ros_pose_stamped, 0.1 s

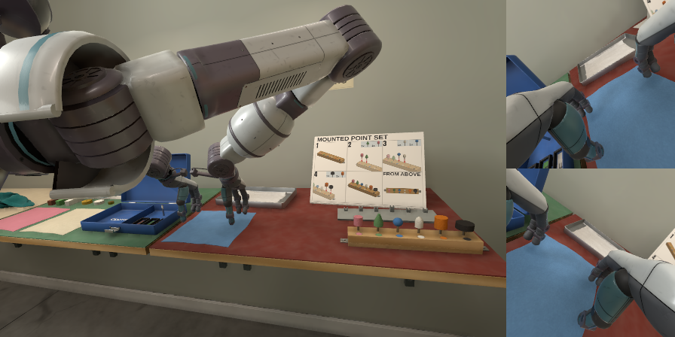R 581 -285 51, 0 0 -100, 98 -20 0, 72, tips 21 12 153, 30 104 155, 6 104 155. L 624 -96 51, 0 0 -100, -98 21 0, 73, tips 21 -11 154, 30 -104 154, 6 -105 154. Base. Camera -324 -478 412, 97 12 -21, 11 -99 -9
right_pose: {position: {x: 0.5812, y: -0.2846, z: 0.0515}, orientation: {x: 0.775, y: 0.631, z: 0.000, w: 0.001}}
right_gripper: {position: 0.0720}
right_thumb: {thumb_x: 0.0212, thumb_y: 0.0117, thumb_z: 0.1535}
right_index: {index_x: 0.0298, index_y: 0.1041, index_z: 0.1548}
right_middle: {middle_x: 0.0058, middle_y: 0.1043, middle_z: 0.1545}
left_pose: {position: {x: 0.6244, y: -0.0964, z: 0.0512}, orientation: {x: -0.628, y: 0.778, z: 0.002, w: 0.001}}
left_gripper: {position: 0.0726}
left_thumb: {thumb_x: 0.0214, thumb_y: -0.0114, thumb_z: 0.1537}
left_index: {index_x: 0.0296, index_y: -0.1044, index_z: 0.1545}
left_middle: {middle_x: 0.0058, middle_y: -0.1046, middle_z: 0.1544}
base: {forward: 0.0000, left: 0.0000, turn_left: 0.000}

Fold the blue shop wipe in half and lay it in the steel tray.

right_pose: {position: {x: 0.5792, y: -0.2839, z: 0.0299}, orientation: {x: 0.776, y: 0.631, z: 0.001, w: 0.001}}
right_gripper: {position: 0.0719}
right_thumb: {thumb_x: 0.0215, thumb_y: 0.0115, thumb_z: 0.1533}
right_index: {index_x: 0.0298, index_y: 0.1038, index_z: 0.1548}
right_middle: {middle_x: 0.0058, middle_y: 0.1041, middle_z: 0.1545}
left_pose: {position: {x: 0.6221, y: -0.0963, z: 0.0302}, orientation: {x: -0.628, y: 0.778, z: 0.002, w: 0.001}}
left_gripper: {position: 0.0730}
left_thumb: {thumb_x: 0.0213, thumb_y: -0.0111, thumb_z: 0.1533}
left_index: {index_x: 0.0296, index_y: -0.1045, index_z: 0.1545}
left_middle: {middle_x: 0.0060, middle_y: -0.1051, middle_z: 0.1547}
